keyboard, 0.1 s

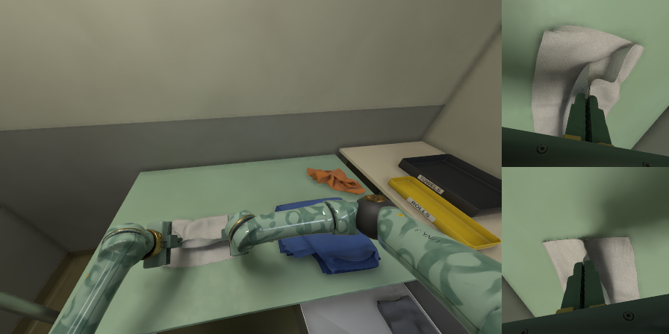R -60 533 305, -23 87 44, 12 48 -87, 2. L -239 532 279, 15 86 49, -14 -47 87, 3. Base. Head -8 38. Camera 1406, 0 62 79, 100 0 0

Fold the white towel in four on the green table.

R> d1 f7 s5 i1 z2 L> d1 f7 s5 i1
